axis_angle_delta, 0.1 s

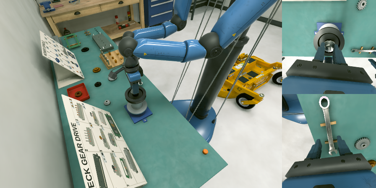R 421 -279 77, 0 0 -100, 100 1 0, 50. L 546 2 188, 0 0 -100, -17 -99 0, 28. Base. Camera 720 439 673, -28 -60 -75, -87 49 -7

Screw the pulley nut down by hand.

right position: 0.0 0.0 0.0
left position: 0.0 0.0 0.0; rotation: 0.00 0.00 1.00 10.2
base: 0.0 0.0 0.0
